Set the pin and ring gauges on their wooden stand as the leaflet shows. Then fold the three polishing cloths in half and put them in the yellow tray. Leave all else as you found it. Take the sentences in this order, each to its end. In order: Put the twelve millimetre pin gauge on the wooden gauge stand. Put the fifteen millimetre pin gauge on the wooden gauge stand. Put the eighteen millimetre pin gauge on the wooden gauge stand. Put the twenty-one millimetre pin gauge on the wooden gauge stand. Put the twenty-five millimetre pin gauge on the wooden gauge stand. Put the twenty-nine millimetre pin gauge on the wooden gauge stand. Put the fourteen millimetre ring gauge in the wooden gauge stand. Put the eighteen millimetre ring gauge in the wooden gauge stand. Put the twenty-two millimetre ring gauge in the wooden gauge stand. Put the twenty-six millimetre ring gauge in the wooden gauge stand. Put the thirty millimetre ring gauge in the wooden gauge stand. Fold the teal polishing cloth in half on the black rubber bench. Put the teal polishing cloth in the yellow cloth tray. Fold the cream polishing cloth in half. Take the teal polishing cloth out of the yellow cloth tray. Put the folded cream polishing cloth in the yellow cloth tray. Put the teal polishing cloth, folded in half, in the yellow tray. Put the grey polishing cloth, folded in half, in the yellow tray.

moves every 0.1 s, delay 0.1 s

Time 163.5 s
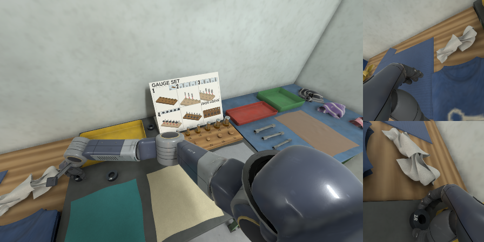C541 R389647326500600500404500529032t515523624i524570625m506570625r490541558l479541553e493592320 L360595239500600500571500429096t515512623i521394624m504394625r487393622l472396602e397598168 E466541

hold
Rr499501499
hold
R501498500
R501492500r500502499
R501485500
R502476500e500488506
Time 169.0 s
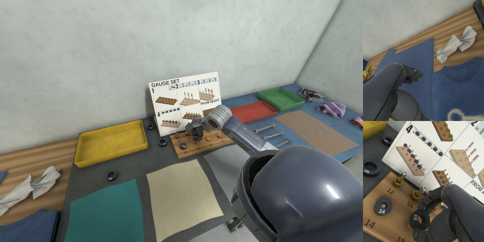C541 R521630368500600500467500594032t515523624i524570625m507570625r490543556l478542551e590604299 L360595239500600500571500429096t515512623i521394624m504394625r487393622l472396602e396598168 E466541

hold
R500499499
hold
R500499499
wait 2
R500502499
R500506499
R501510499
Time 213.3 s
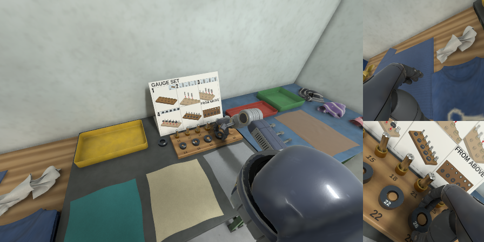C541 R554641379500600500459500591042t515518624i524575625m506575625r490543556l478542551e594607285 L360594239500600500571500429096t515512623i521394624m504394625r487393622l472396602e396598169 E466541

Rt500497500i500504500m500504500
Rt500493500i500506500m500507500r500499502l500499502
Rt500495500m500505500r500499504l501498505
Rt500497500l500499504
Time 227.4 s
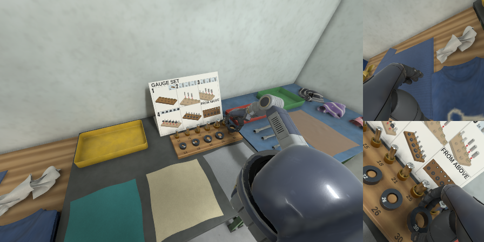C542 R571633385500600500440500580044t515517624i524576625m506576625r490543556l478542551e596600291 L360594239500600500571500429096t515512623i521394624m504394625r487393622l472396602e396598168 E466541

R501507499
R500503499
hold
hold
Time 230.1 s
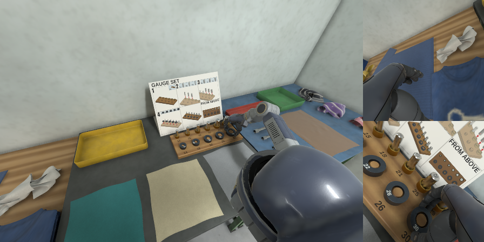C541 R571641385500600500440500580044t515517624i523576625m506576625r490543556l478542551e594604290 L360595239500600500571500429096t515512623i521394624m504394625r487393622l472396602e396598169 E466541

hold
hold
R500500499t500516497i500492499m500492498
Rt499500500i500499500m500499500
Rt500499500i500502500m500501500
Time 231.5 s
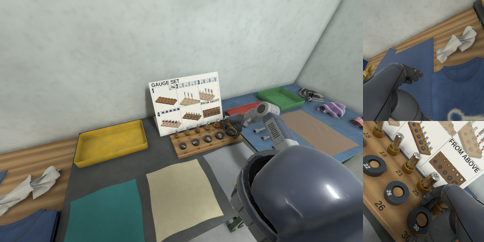C541 R571641385500600500440500580061t515509624i524584625m506584626r490541562l478539556e594604290 L360594239500600500571500429096t515512623i521394624m504394625r487393622l472396602e396598169 E466541

R500478499r500500502l500500503
R500470499
R500465499r500499501
R500463500r500499501l501500501e508481507
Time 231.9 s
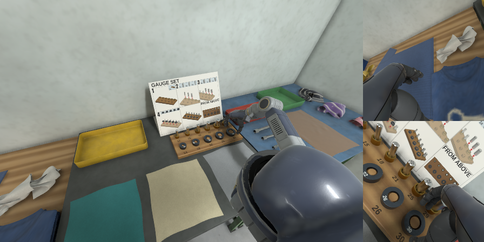C541 R571633385500600500440499580060t515509624i524584625m506584626r490541565l478539559e596600291 L360594239500600500571500429096t515512623i521394624m504394625r487393622l472396602e396598169 E466541

R500471500e507483505
R500486499
hold
R501500499
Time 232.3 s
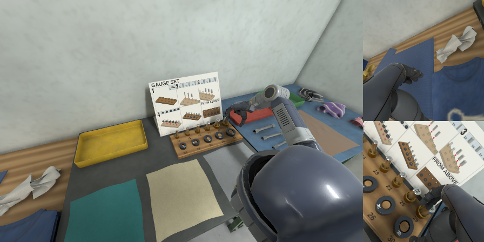C541 R571621385500600501440499580060t515509624i524584625m506584626r490540566l479539560e599595293 L360595239500600500571500429096t515512623i521394624m504394625r487393622l472396602e396598169 E466541

R501500499
hold
hold
R501500499
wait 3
R496495497500499500500t500502500i500499500m500499500
R490490495t500510500i500495500m500495499r500500499l500500499
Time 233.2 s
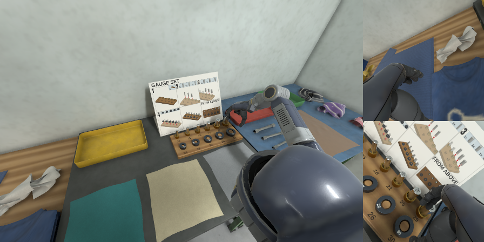C541 R571621385500600500440499580060t515509624i524584625m506584626r490540566l479539560e598595293 L360595239500600500571500429096t515512623i521394624m504394625r487393622l472396602e396598169 E466541

R484485494500498499500t500503500i500497500m500496500r499500500l500499500
R480482492500497499500t500508499i500496500m500496499r500500499l500500499
R476483489500497500500t501518497i499490499m500490498r500501498l500500498
R473487487500497500500t500504500i500497500m500497500r500501500l501500500
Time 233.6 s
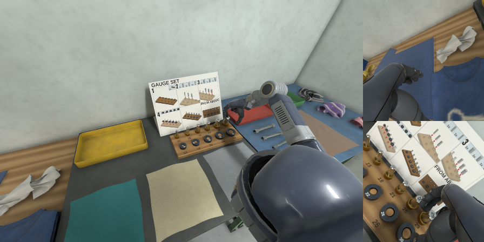C541 R565616383501600500438500578050t515515624i524581625m506580625r490540566l479539559e599593294 L360595239500600500571500429096t515512623i521394624m504394625r487393622l472396602e396598169 E466541

R471491486t500493501i500502500m500502501r500500501l500500501e500499501
R470495484500498501500
R470497483500498501500
R469498483499498500500e498502503
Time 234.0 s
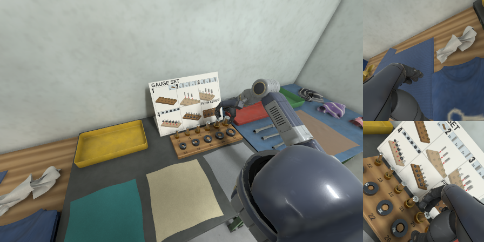C541 R552612377501600501435500576047t515516624i523579625m506579625r490540566l479539559e599593295 L360595239500600500571500429096t515512623i521394624m504394625r487393622l472396602e396598169 E466541

R469498484499498500500e498500505
R469498484500498500500e497501505
R469498484500498500500e497501506
R469498484500498501500e496501508
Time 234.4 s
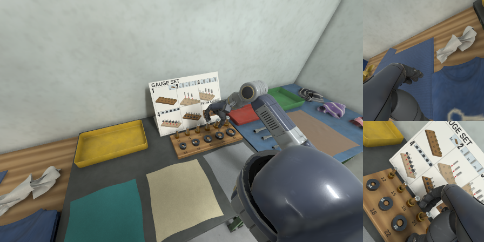C541 R538611370501600500433500574050t515514625i523580625m506579625r490540566l478539560e598594296 L360595239500600500571500429096t515512623i521394624m504394625r487393622l472396602e396598169 E466541

R470498483500498501500e495500509
R470498483500498500500
R471498485500498500500
R474498486500498500500
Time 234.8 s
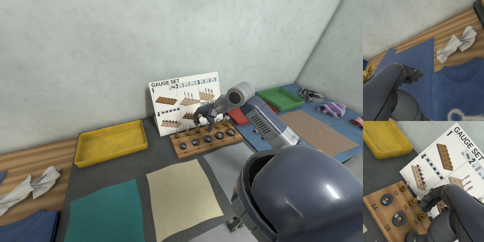C541 R524610364501600500431500572050t515514625i523580625m506579625r490540566l478539560e596594300 L360594239500600500571500429096t515512623i521394624m504394625r487393622l472396602e396598169 E466541

R480498489
R486499492500499500500
R492499495
hold
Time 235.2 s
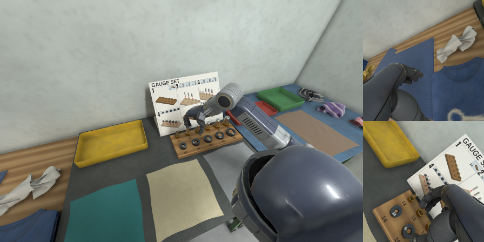C541 R515610359501600500429500571050t515514625i523580625m506579625r490540566l478539560e593593305 L360595239500600500571500429096t515512623i521394624m504394625r487393622l472396602e396598169 E466541

hold
hold
R501500499 B498502495
B494509481
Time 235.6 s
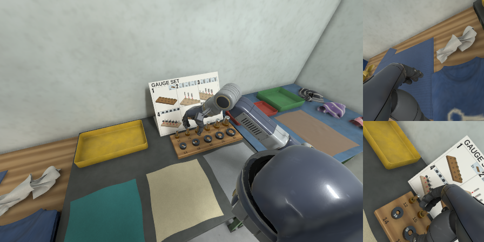C542 R514609359501600500429500571050t515514625i523580625m506579625r490540566l478539560e592593306 L360594239500600500571500429096t515512623i521394624m504394625r487393622l472396602e396598168 E466541

B489519463
B485526449
B483529443
B484528445
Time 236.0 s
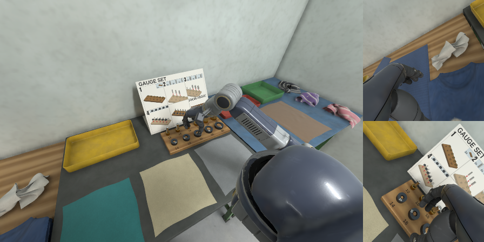C542 R514610359501600500429500571050t515514625i523580625m506579625r490540566l478539560e591593309 L360594238500600500571500429096t515512623i521394624m504394625r487393622l472396602e398598167 E466541

B487523455
B491514471
hold
hold
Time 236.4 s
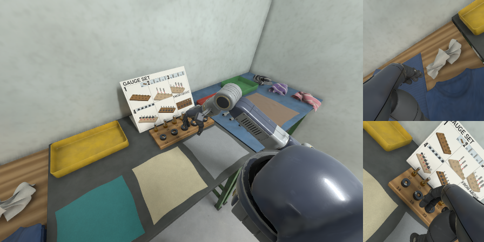C541 R514609359501600501429500571050t515514625i523580625m506579625r490540566l478539560e593594307 L360595239500600500571500429096t515512623i521394624m504394625r487393622l472396602e397598170 E466541

hold
hold
hold
hold
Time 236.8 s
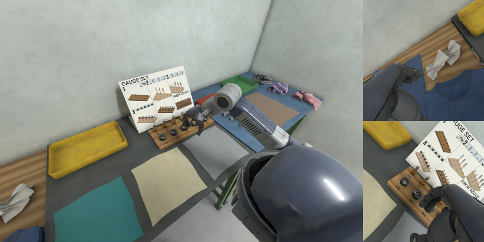C542 R514610359501600500429500571050t515514625i523580625m506579625r490540566l478539560e592593305 L360594239500600500571500429096t515512623i521394624m504394625r487393622l472396602e396598168 E466541

E512505
E538515
E571527
E597536
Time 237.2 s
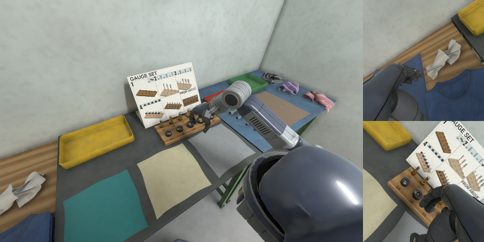C543 R526609358501600500436500577050t515514625i523580625m506579625r490540566l478539560e599593297 L361594251500600500564500423096t515512623i521394624m504394625r487393622l472396602e391597178 E471543

E606540
E595536
E566525
hold
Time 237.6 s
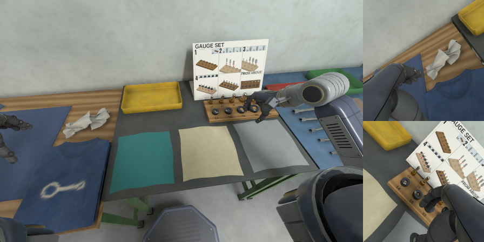C553 R577605337501600500473500596050t515514625i523580625m506579625r490540566l478539560e619589251 L383590308500600500527500404096t515512623i521394624m504394625r487393622l472396602e380594229 E495553

hold
hold
hold
hold
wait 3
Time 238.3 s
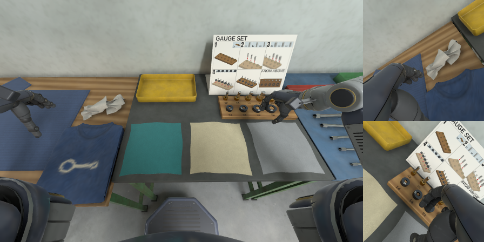C554 R585605330501600500481500598050t515514625i523580625m506579625r490540566l478539560e620589242 L390590318500600500519500402096t515512623i521394624m504394625r487393622l472396602e381594239 E500554

Li501500500r500513502l500503502
Li502500500m501500500r500540494l502524507
Li502500500m502500500r502561468l506556494
Lr503550450l507560465
Lr502524457l504537454
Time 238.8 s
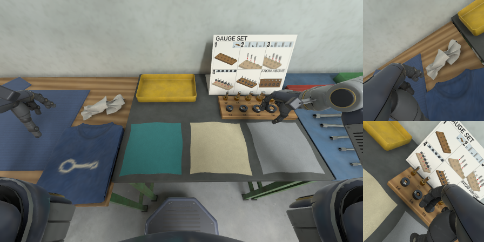C554 R585605330501600500481500598050t515514625i523580625m506579625r490540566l478539560e620589242 L390590318500600500519500402096t515512623i523395624m505394625r487437613l474425609e381594239 E500554

Lr501505479l501509465
hold
Lt500499501i501503501m500502500r500499494l501499495
R496501499 L503501499500501500500t500490501i501513501m500510500r500499495
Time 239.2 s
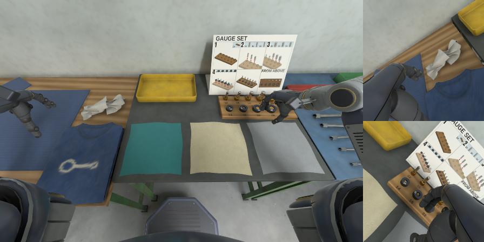C554 R585605330501600500481500598050t515514625i523580625m506579625r490540566l478539560e620589242 L390590318500600500519500402096t515512623i523394624m506394625r490461571l478461561e381594239 E500554

R489502498 L508504500500502500500t500487501i500515501m500512500
R481503496 L513507500500503500500t500486501i500511500m500512500
R475504495 L516509500500504500500i500510500m500512500
R471505494 L519511500500504500500i500511500m500512500
